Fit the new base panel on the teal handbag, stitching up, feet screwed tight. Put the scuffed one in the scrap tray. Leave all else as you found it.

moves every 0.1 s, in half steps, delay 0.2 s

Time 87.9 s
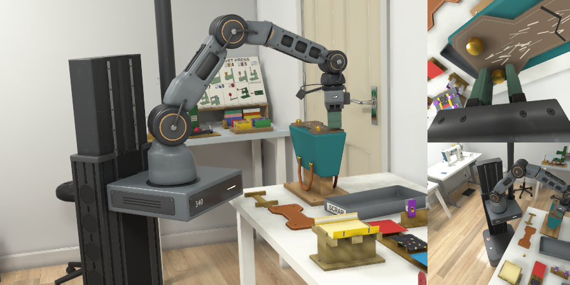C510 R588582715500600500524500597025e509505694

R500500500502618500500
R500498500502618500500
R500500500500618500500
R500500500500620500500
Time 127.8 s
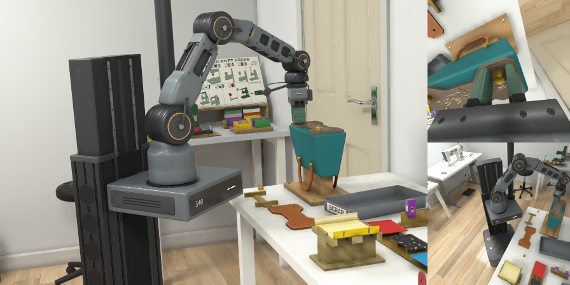C510 R565582752500600500512500599024e499502706

R500500500502618500500
R500500500502618500500
R500500500502620500500
R500500500502620500500
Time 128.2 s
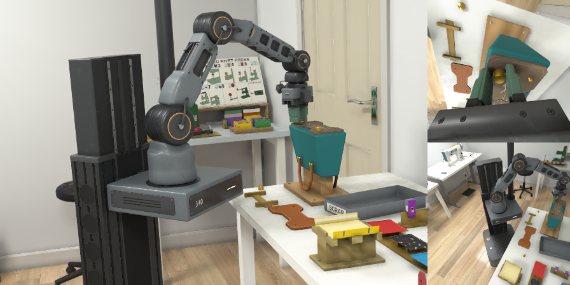C510 R565582752500600500590500543024e499502706

R500500500500618500500
R500500500500616500500
R500500500502600500500
R500500500502576500500
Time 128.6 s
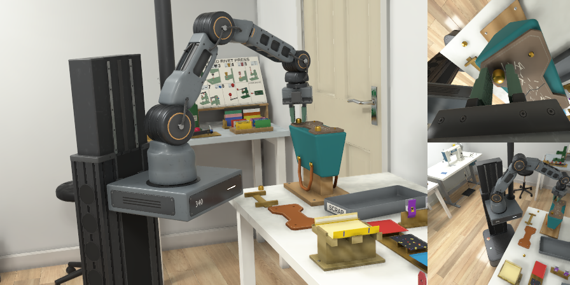C510 R565582752500600500595500467024e499502706

R500498498500542500500
hold
R500500500500502500500
hold
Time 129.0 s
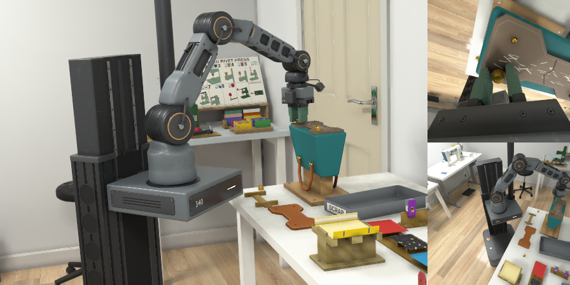C510 R565582752500600500569500428024e499502706

R500500500500500500475
R498500500500496500500
R498500500500494500500
R500500500500494500500
R500500500500488500500
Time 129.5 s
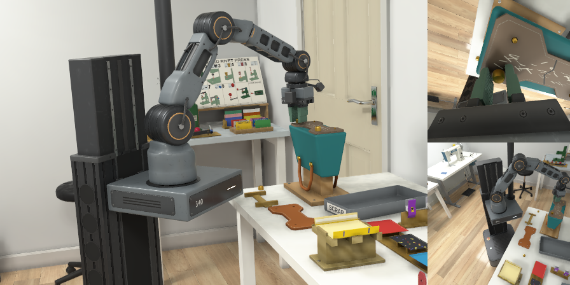C510 R565582752500600500571500429018e499502706

R500500500500466500500
R500500500500438500500
R500500500498410500500
R500500500498392500500
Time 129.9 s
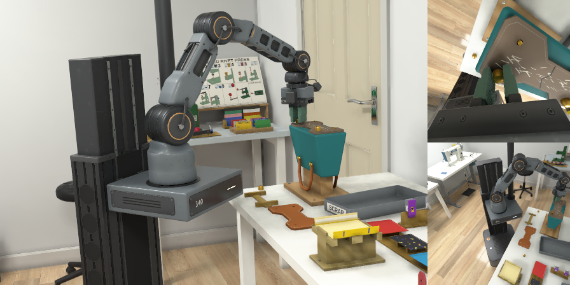C510 R565582752500600500587500450017e499502706

R500500500498384500500
R500500500498382498500
R498500500498380498500
R498500500498380500500
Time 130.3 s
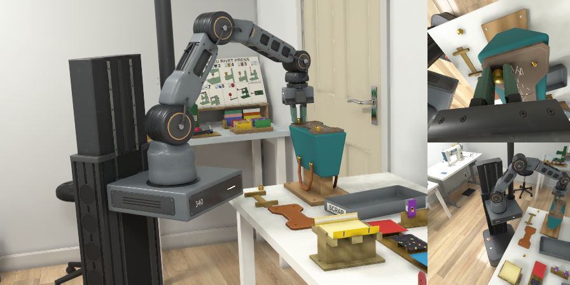C510 R565582752500600500598500521017e499502706

R498500500498382500500
R498500500498382500500
R498500500498380500500
R498500498498380500500
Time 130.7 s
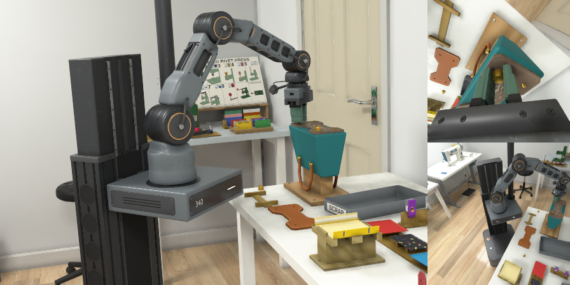C510 R565582752500600501534499594017e499502706

R498500498496380500500
R498500498496380498500
R498500498496382498500
R498500498496382498500
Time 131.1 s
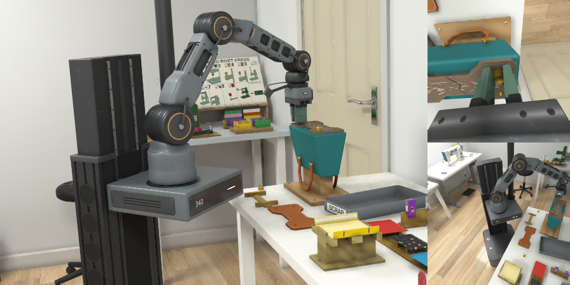C510 R565582752500600501458499591017e499502706

R498500498496380498500
R498500498496380496500
R498500498496382496500
R498500498498382498500
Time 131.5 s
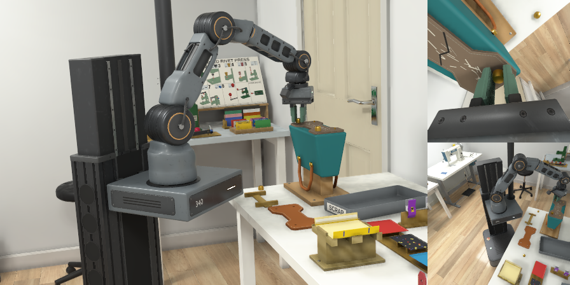C510 R565582752499600501403499524017e499502706

R500498498498380498500
R500496498498380498500
R500496498498382498500
R500494498498382498500
